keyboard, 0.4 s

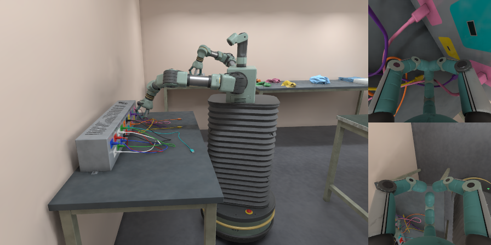R 77 219 1997, -31 93 21, 77 38 -52, 13, tips 0 -14 132, 12 7 132, -13 8 133. L -307 442 1526, -43 90 0, -90 -43 0, 0, tips 0 4 134, 5 -4 135, -5 -4 135. Base. Camera 487, 0 30 95, 100 2 0

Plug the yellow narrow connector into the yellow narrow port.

R> x1 L> a1 r3 z29
